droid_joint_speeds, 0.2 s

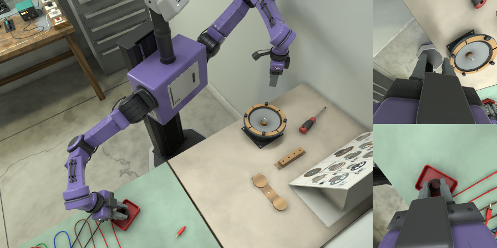R joints 131 131 77 112 -34 -134 -9, 282 -551 45, 29 32 -90, 74 -68 0, 28. L joints 159 49 41 111 -17 -105 103, 428 239 181, 0 0 -100, 46 -89 0, 42. Torso joints 609. Base. Camera 743 -567 1000, -45 39 -80, 75 65 -10

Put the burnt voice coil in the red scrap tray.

[0.00, 0.00, 0.00, 0.00, 0.00, 0.00, 0.00, 0.56, 0.00, 0.00, 0.00, 0.00, 0.00, 0.00, 0.00, 0.55, 0.000, 0.000, 0.000, 0.00]
